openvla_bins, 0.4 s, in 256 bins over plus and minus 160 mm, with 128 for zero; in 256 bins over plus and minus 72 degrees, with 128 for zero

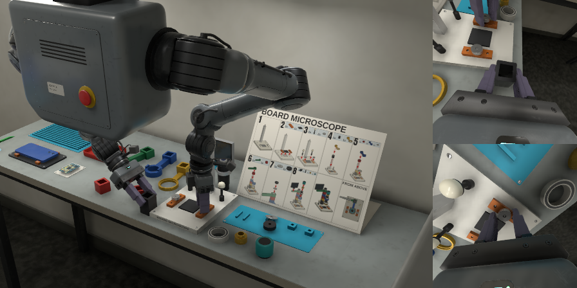R -41 186 1606, 2 90 44, 24 42 -87, 34. L -217 168 1641, 65 75 -15, -59 37 -72, 40. Base. Camera 914, -2 -90 -44

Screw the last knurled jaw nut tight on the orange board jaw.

130 129 126 126 49 89 93 128 128 128 128 128 128 79 128 128 128
